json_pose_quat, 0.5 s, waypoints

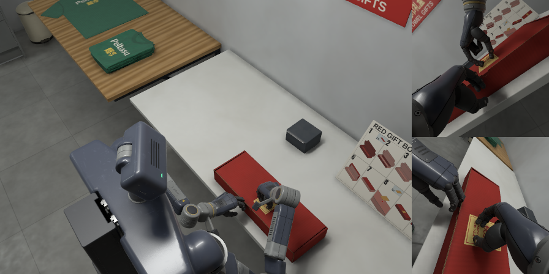R 476 -25 86, 2 3 -100, 26 97 3, 26, tips 13 27 123, 24 67 125, 6 68 125, -10 40 66, -21 39 60. L 384 30 48, 49 -4 -87, -87 7 -49, 20, tips 16 -29 124, 23 -64 125, 6 -64 125, -10 -40 66, -22 -39 60. Base. Camera -103 -600 1382, 34 58 -74, 81 -58 -7
{"right": {"position": [0.476, -0.025, 0.086], "rotation": [0.006, 0.130, 0.991, 0.014], "gripper": 0.026, "thumb": [0.013, 0.027, 0.123], "index": [0.024, 0.067, 0.125], "middle": [0.006, 0.068, 0.125], "ring": [-0.010, 0.040, 0.066], "little": [-0.021, 0.039, 0.060]}, "left": {"position": [0.384, 0.030, 0.048], "rotation": [0.173, -0.656, 0.710, -0.189], "gripper": 0.020, "thumb": [0.016, -0.029, 0.124], "index": [0.023, -0.064, 0.125], "middle": [0.006, -0.064, 0.125], "ring": [-0.010, -0.040, 0.066], "little": [-0.022, -0.039, 0.060]}, "base": [0.000, 0.000, 0.000]}

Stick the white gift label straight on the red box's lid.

{"right": {"position": [0.460, -0.025, 0.083], "rotation": [0.003, 0.129, 0.991, 0.017], "gripper": 0.019, "thumb": [0.015, 0.026, 0.124], "index": [0.024, 0.068, 0.125], "middle": [0.006, 0.067, 0.125], "little": [-0.022, 0.039, 0.060]}, "left": {"position": [0.385, 0.030, 0.048], "gripper": 0.022, "thumb": [0.015, -0.029, 0.124], "middle": [0.006, -0.068, 0.126], "little": [-0.021, -0.039, 0.059]}}
